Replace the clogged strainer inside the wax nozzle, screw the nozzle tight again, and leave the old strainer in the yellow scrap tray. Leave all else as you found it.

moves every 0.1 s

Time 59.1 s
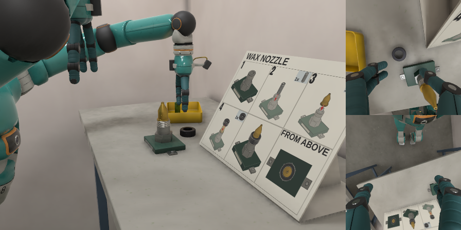C516 R459522412501600500492500600126t500425646i512574647m488574647e464500346 L513561496500600500506500400066t500542645i512459646m488459646e449512532

L512537514
L506533507e500510504
L501524502e500507503
L500513500e500505502
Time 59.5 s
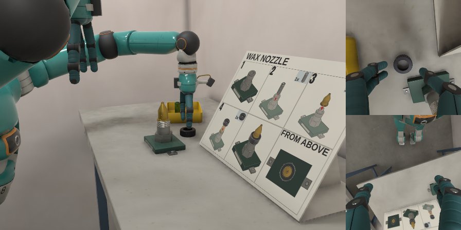C516 R459522411501600500492500600126t500425646i512574647m488574647e464500346 L515574499500600500506500400066t500542645i512459646m488459646e449518534

L500505500
hold
hold
hold
L500508500t500491500i500509500m500508500
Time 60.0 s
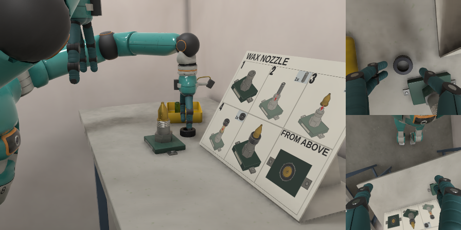C516 R459521411501600500492500600126t500425646i512574647m488574647e464500346 L515575499500600500506500400066t500542645i512459646m488459646e449518534

L500516500t500488500i500512500m500512500
L500516500t500488500i500512500m500512500
L500512500t500489500i500511500m500512500
L500506499t500494499i500504500m500504500
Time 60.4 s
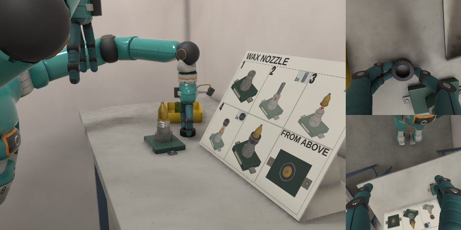C516 R459522412501600500492500600126t500425646i512574647m488574647e464500346 L515581499500600500506500400043t500530646i512471647m488470647e450521535

Lt500486496i500510498m500510498
L500502500t500477492i500517495m500517495
Lt500476491i500519494m500520494
Lt500474491i500521494m500521494
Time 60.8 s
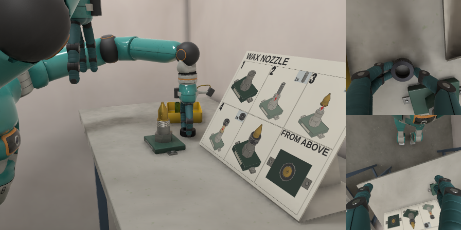C516 R459522411501600500492500600126t500425646i512574647m488574647e464500346 L515581499500600500506500400040t500528645i512472646m488471646e450521535

L499500500
L499492500
L500482500
L500469500
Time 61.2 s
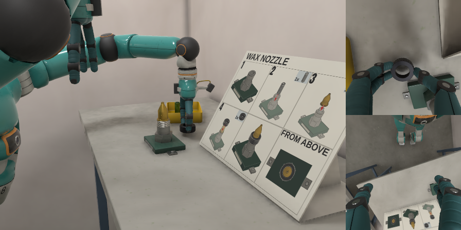C516 R459522412501600500492500600126t500425646i512574647m488574647e464500346 L515576499500600500506500400040t500528645i512472646m488471646e450520535

L499459498
L497452496e498479493
L495451494e498476491
L491454489
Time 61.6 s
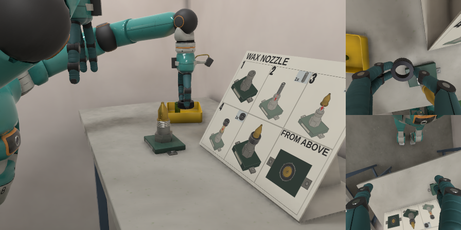C516 R459521412501600500492500600126t500425646i512574647m488574647e464500346 L513555496500600500506500400040t500528645i512472646m488471646e449511532

L488460484
L484474481
L481485477500499500500
L476494473
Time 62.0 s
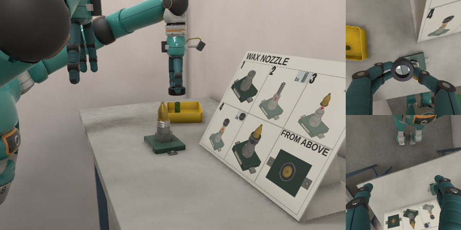C516 R459522412501600500492501600126t500425646i512574647m488574647e464500346 L505545487501600500507500400040t500528645i512472646m488471646e447506530

L473499469
L478503473
L485504481
L492503491e499497499
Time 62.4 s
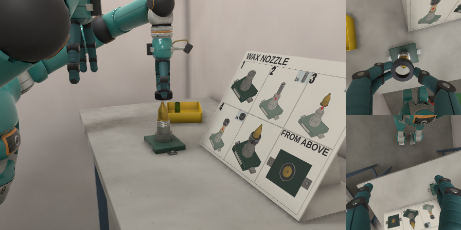C516 R459522411500600500492500600126t500425646i512574647m488574647e464500346 L497546476501600500507500400040t500528645i512472646m488471646e447504530

hold
hold
L500500500
L500502500500498501500
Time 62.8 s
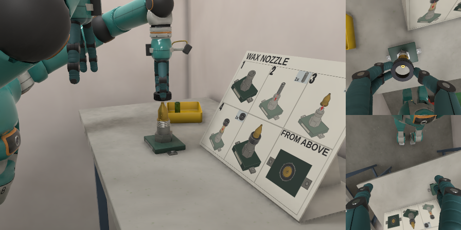C516 R459521411501600500492500600126t500425646i512574647m488574647e464500346 L496547476500600500507500400040t500528645i512472646m488471646e447504530

L500509499500489501500
L500518499500481500500
L500524500500484500500
L500526500500491500500
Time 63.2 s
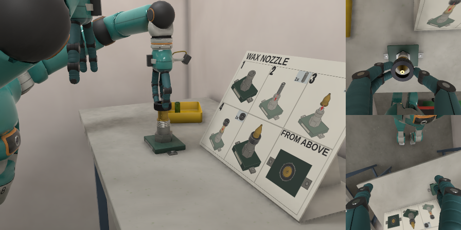C516 R459522412501600500492500600126t500425646i512574647m488574647e464500346 L497555476499600500529500404040t500528645i512472646m488471646e447506530

L500522500499496500500
L500516500
L499512500
L499510500500501500500
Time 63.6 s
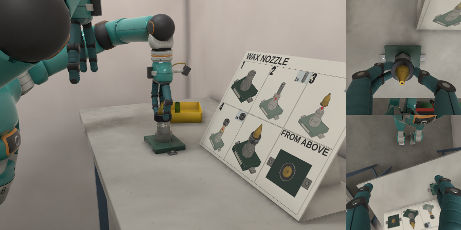C516 R459522412501600500492500600126t500425646i512574647m488574647e464500346 L496562476500600499531499405040t500528645i512472646m488471646e448510532

L500505500500506500500
L499502500500513500500e501500499
L499502500500525500500
L499502500500537500500
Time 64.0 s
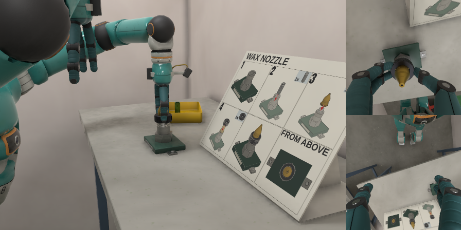C516 R459522411501600500492500600126t500425646i512574647m488574647e464500346 L496563476500600500503500400040t500528645i512472646m488471646e448510532

L499502500500548500500e501504501
L499502500500555500500
L499502501500557500500
L499502501500558501500e501507502
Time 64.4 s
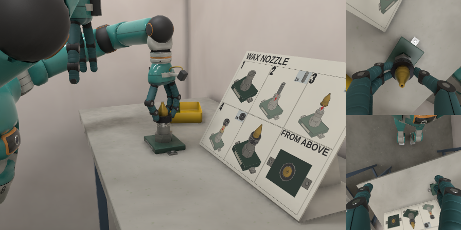C516 R459522411501600500492500600126t500425646i512574647m488574647e464500346 L496563476500600500429500429040t500528645i512472646m488471646e448513533

L499502501500558501500
L500502502500558501500
L500502502499558501500e501505501
L500502502499557500500
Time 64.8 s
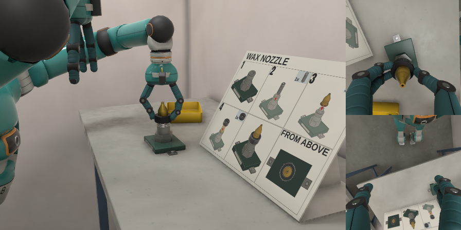C516 R459522411501600500492500600126t500425646i512574647m488574647e464500346 L496563477500600499400500508040t500528645i512472646m488471646e449515533

L501502502500557500500
L501502501500558501500
L501502501500558501500e502504499
L502502501500558500500
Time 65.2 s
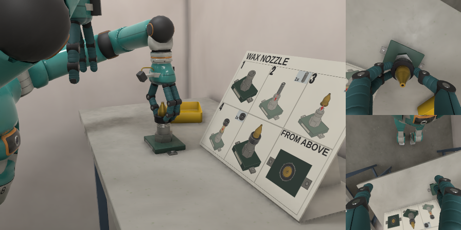C516 R459521412501600500492500600126t500425646i512574647m488574647e464500346 L496563477500600499442501581040t500528645i512472646m488471646e450518534

L502502501500558500500
L502502500500558500500e503505498
L502502500500558500500
L502502500500557500500
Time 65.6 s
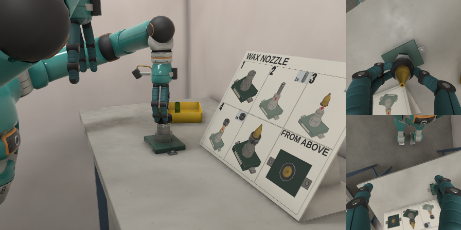C516 R459521412501600500491500600126t500425646i512574647m488574647e464500346 L496563477500600499525501597040t500528645i512472646m488471646e450520534

L502502499500557500500e502505499
L502502499500558500500
L501502499500558500500
L501502498500558500500e502503498
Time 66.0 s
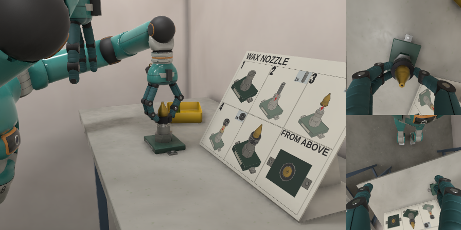C516 R459522412501600500492500600126t500425646i512574647m488574647e464500346 L497563477500600500590500544040t500528645i512472646m488471646e451522533

L501502498500558500500
L501502498500558500500
L500502498499558500500
L500502498499554500500e502505500
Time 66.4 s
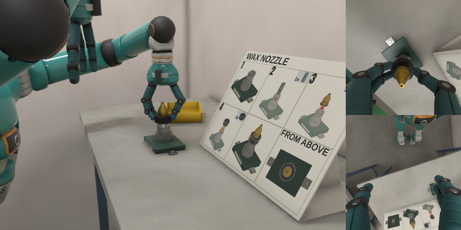C516 R459522412501600500492500600126t500425646i512574647m488574647e464500346 L497563477500600499592500460040t500528645i512472646m488471646e452524533

L500502499500534500500
hold
hold
hold
L500501499500499500500t500487497i500511498m500511498
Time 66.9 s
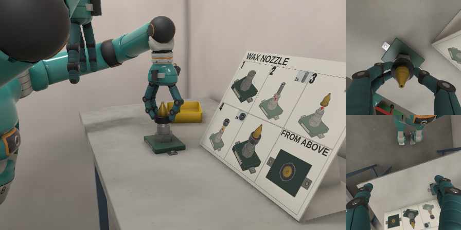C516 R459521412501600500492500600126t500425646i512574647m488574647e464500346 L497563476500600500582500443040t500528645i512472646m488471646e452525532

L500501500500496500500t500499500i500501500m500501500
L500501500500490500500t500501500i500499500m500499500
L500501500500482500500t500502500i500497500m500497500
L500501500500466500500t500502500i500497500m500497500e498496501
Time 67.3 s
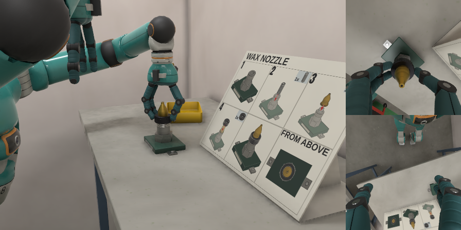C516 R459522411501600500492500600126t500425646i512574647m488574647e464500346 L497563477500600500590500457044t500531645i512469646m488469647e452525533

L500500500500452500500
L500499501500446500500m500499500
L500500501500445500500t500502500e498495501
L500500500500445500500
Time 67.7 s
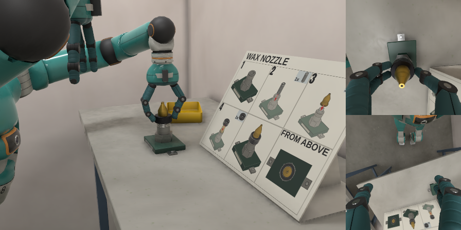C516 R459522412501600500492500600126t500425646i512574647m488574647e464500346 L497563477500600500595500533047t500532645i512468646m488467647e451523533

L499500500501445500500
L499500500501445500500t500501500e498495501
L500500500500445500500
L500500500500445500500
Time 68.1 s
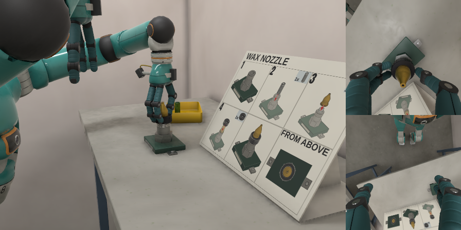C516 R459521412501600500491500600126t500425646i512574647m488574647e464499346 L497563477500600500539500592049t500534645i512468646m488467647e451521533

L500501500500445500500e498493500
L500500500500445500500
L499499500500445500500
L499499500500445500500
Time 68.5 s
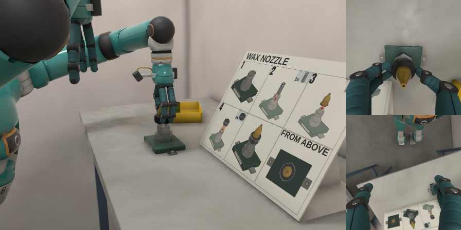C516 R459521411501600500492500600126t500425646i512574647m488574647e464500346 L496563477500600500457500590049t500534645i512468646m488467647e450518533

L500500500500445500500e499494499
L500500500500445500500
L499500500500445500500
L500500500500445500500e498494500
